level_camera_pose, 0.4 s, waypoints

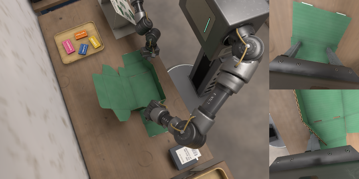R 1 1297 662, -18 92 -35, -91 -29 -28, 0. L 40 1310 306, -1 100 4, -95 0 -30, 88. Base. Camera 1325, -6 94 35, 100 6 0
R500824415482592465409471472000 L510828326499600504405500470088 B500500500

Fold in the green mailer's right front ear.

R496824402496598481405491470000 L510831326499600505405501470088
